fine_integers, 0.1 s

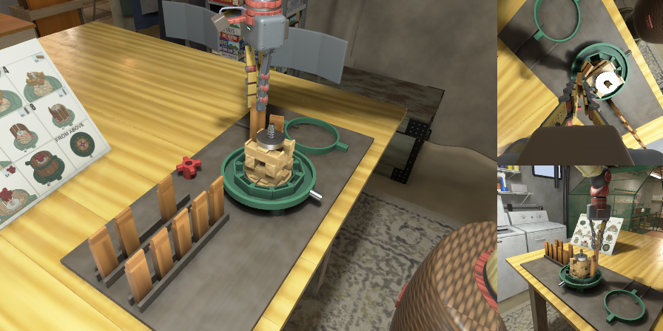R 600 22 199, 1 -1 -100, -88 47 -1, 9. Camera 196 548 558, 49 -60 -63, -76 -64 2
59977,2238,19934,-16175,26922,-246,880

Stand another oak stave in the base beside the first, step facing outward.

59992,2239,19722,-16171,26896,-260,0
